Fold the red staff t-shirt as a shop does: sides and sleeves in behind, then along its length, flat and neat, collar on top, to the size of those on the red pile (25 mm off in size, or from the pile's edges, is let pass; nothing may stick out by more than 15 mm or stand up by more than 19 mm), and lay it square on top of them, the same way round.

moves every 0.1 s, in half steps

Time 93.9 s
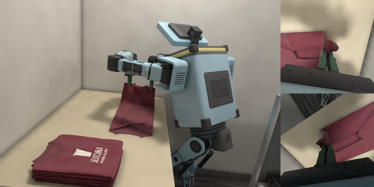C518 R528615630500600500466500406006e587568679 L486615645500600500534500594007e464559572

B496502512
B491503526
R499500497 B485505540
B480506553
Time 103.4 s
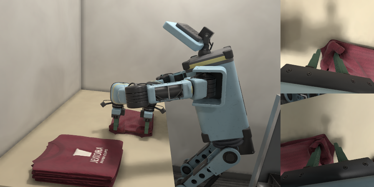C518 R520648523499600490494490401049e547590601 L475648526499600490507510599048e500572462

R499500494494500501500 L500500493493500500500
R500498490490500500500 L500498490492500502500
R501498488488500499500 L498496489490500500500
R499496487490500500500 L499496487490500500500
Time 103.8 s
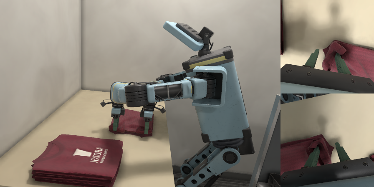C518 R520647521499599484493484402050e547592603 L475647524499599484507516598050e500571463

R499498487489500502500 L499498487487500501500
R499498487487500501500 L499500487487500501500
R498498489487500501500 L501500488487500501500
R498498489487500501500 L501498488487500501500
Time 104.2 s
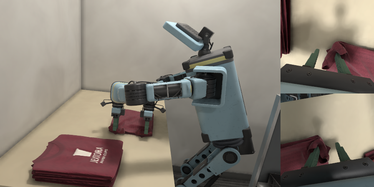C518 R520647519498597475494475403050e548594604 L475647521498597475507525597050e499571465

R499498487487500501500 L500498490488500499500
R499498487490500500500 L499498487490500500500
R501500488490500500500 L499498487489500502500
R499500487487500501500 L499498487487500501500
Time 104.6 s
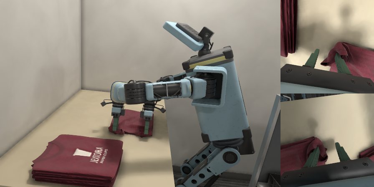C518 R520647516498594467494467406050e549596606 L475646519498594467506533594050e499571467

R499500487487500501500 L499498487487500501500
R499498487487500501500 L497498486487500501500
R499498484489500502500 L499500484487500501500
R498500482489500502500 L500500483488500499500
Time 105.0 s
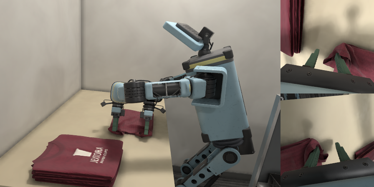C518 R519646513497591459494459409050e550598607 L474646516497591459506541591050e498570469

R499500480488500499500 L499500480490500500500
R499500477488500499500 L499500477489500502500
R498500474490500500500 L498500474489500502500
R498500474492500502500 L498500474490500500500
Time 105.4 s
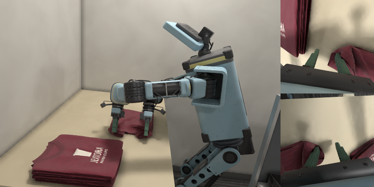C518 R519646508497587451494451413050e551601606 L474646511496587451506549587050e498570469

R499498477492500502500 L499500477
R500498483 L498500482496500499500
R500500490 L500500490
hold
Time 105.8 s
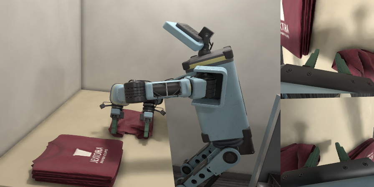C518 R519646505496586449494449414050e552601604 L474646508497586449506551586050e498570468

hold
L500500500
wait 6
R500492500 L501490498502500501500
R500482500 L501480498503500499500
R500472500503500499500 L500470500506500499500
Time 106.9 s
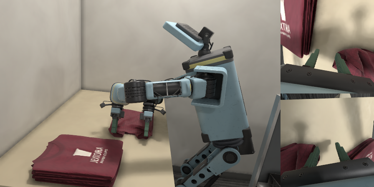C518 R519644505496586449494449414050e551601604 L474644507496586450506551586050e499569467

R502468501506500499500 L500466500507500500500
R502464501506500499500 L500464500509500501500e504476481
R501466503507500500500 L501466503510500500500
R500468510510500500500 L500466507514500497500
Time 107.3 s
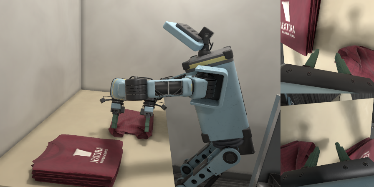C518 R519638505497588452494452413050e549596603 L474638508496589454506546589050e499565463

R503470514513500499500 L502470511516500499500
R504472522516500499500 L504474515516500499500
R505472528516500499500 L507474522516500499500
R507476536513500499500 L506474526516500499500
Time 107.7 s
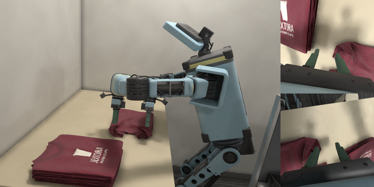C518 R520631510497593462493462408050e546590603 L475631511497594466507534594050e501562459

R508478542513500499500 L506476531517500500500
R509480547516500499500 L508480534518500498500
R510482553516500499500 L511484537516500499500
R510486553513500499500 L510490538516500499500
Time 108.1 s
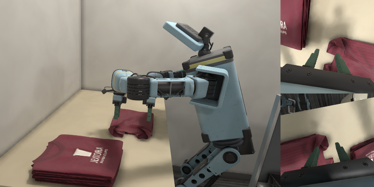C518 R522627519498596472493472404050e545586608 L476626518498597478507523597050e501561458

R509488550511500498500 L508492537513500499500
R509494540508500498500 L507494529510500500500
R505496528507500500500 L505498521508500498500
R501498516 L502500511
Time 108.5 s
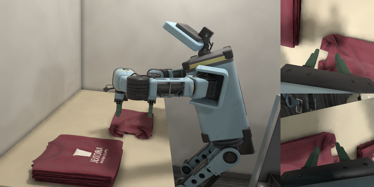C518 R523625528498598478493478403050e545584613 L478625525499599486507514599050e501562459

L501500503
hold
hold
R504502512501500498500 L507502505497500501500
R508502527503500499500 L512506511494500501500
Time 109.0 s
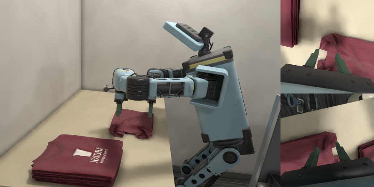C518 R523625530498598479493479402050e545584615 L478625525499599486507514599050e500562460

R512502547503500499500 L519512515490500500500
R513502560503500499500 L525514520487500501500e490496532
R516502569506500499500 L532518520487500501500
R518502576 L539520522487500501500
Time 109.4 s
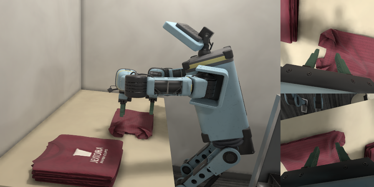C518 R526625540499598481493481402050e547584625 L483627529498598479507521597050e498562466

R517502577506500499500 L541524521487500501500
R517502577506500499500 L540524520487500501500
R519502578506500499500 L535526517486500500500
R519502578506500499500 L531530514487500501500
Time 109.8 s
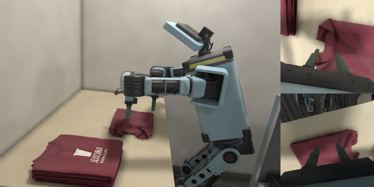C518 R530626558499599485493485401050e552584639 L492633533498595468507532594050e497565475

R518502580506500499500 L524534511490500500500
R517502577506500499500 L518538510492500502500
R517502570506500499500 L512540508493500500500
R516502562506500499500 L508540506496500499500
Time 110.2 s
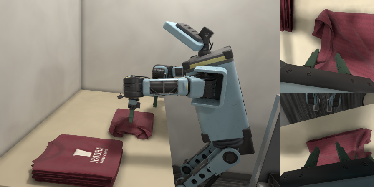C518 R534626573499599489493489401050e560583653 L496640535497592462506538592050e496569482

R510502548 L506534502497500501500
R507500536503500499500 L504524501497500501500
R504500519 L500512500
hold
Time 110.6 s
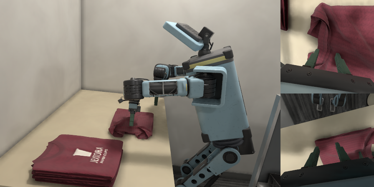C518 R536626583499600491493491401050e565583659 L497646536497591460506541591050e496572485

L500500500
hold
L500500500
L499502494
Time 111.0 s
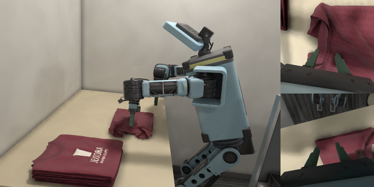C518 R536626583500600491493491401050e565583659 L497647536497591460506540591050e496572484

L499504487
L499504480
L499502477
L498502474
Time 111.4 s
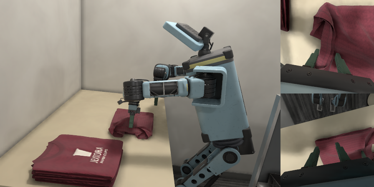C518 R536626583500600491493491401050e565583659 L497647531497592460506540591050e497572481

L498500474
L498500474
L498500474
L498500474e502490480
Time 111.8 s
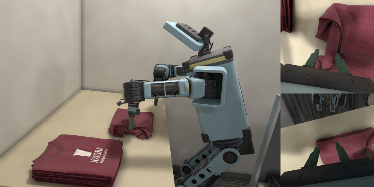C518 R536626583500600491493491401050e565583659 L496647526497592460506540591050e497572476

L498500474
L498500474
L499502473
L499502473
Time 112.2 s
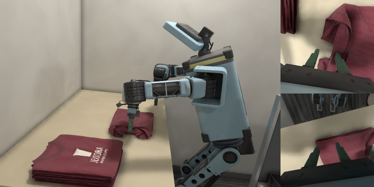C518 R536626583500600491493491401050e565583659 L496647520497592460506540591050e498571471

L496502473
L498502474
L498502474
L498502474
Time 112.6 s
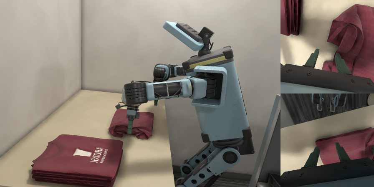C518 R536626583500600491493491401050e565583659 L496648514497592460506540591050e499570465

L498502474
L498502474
L498502474
L498502474
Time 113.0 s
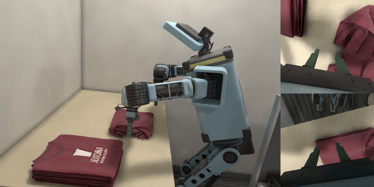C518 R536626583500600491493491401050e565583659 L495648509497592460506540591050e501570460

L498502474
L498502474
L498500474
L498500474
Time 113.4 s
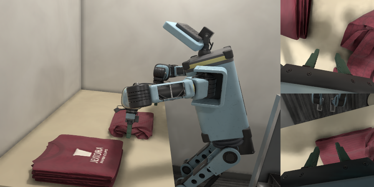C518 R536626583500600491493491401050e565583659 L495648504497592460506540591050e503570455

L498500474
hold
L501500496
L500500500
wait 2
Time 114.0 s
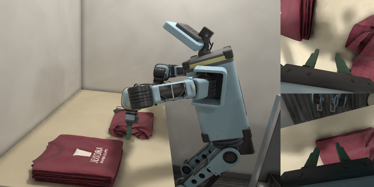C518 R536626583500600491493491401050e565583659 L495648501497592460506540591050e504569452

L500492500
L500482500
L500474500503500499500
L500468500504500501500e505478486
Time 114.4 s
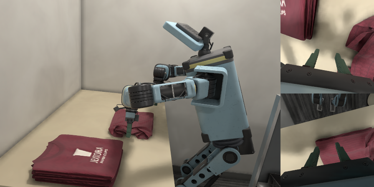C518 R536626583500600491493491401050e565583659 L495644501497592461506539592050e504568451

L499466502506500499500
L499466504507500500500
L499470509510500500500
L497472515513500499500
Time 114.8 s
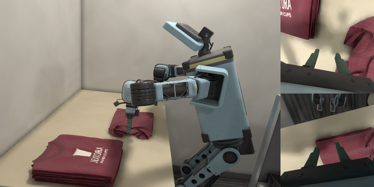C518 R536626583500600491493491401050e565583659 L494637502497594467507533594050e506564447

L495476521514500497500
L494476527516500499500
L492478536514500500500
L491478542514500500500
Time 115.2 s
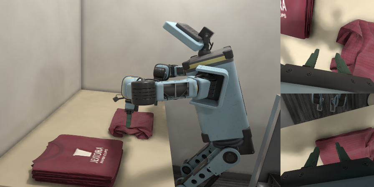C518 R536626583500600491493491401050e565583659 L493632509498597477507523597050e506562446

L489480548514500497500
L488484550514500497500
L489490551513500499500
L489492548512500501500
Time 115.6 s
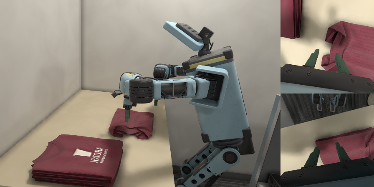C518 R536626583500600491493491401050e565583659 L490629519499599487507513599050e504562451

L492494540510500500500e491494520
L494496530507500500500
L496498517504500501500
hold
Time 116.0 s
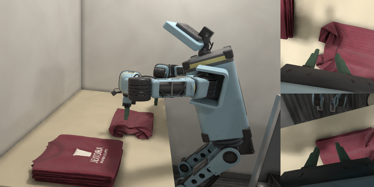C518 R536626583500600491493491401050e565582658 L489629525499600491507509599050e502561454

hold
hold
L499500502
L500502507 B500501503
L500502514500502500500 B500502506
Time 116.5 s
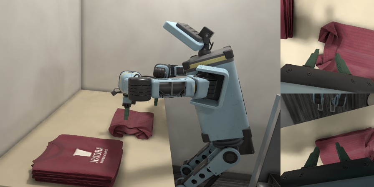C518 R535626582500600491493491401050e564582658 L489629525499600491506509599050e502561455

L498500520500504500500 B500503509
L498498528500506500500 B499503512
L500500536500506500500 B499504515
L502500540500506500500 B499505518
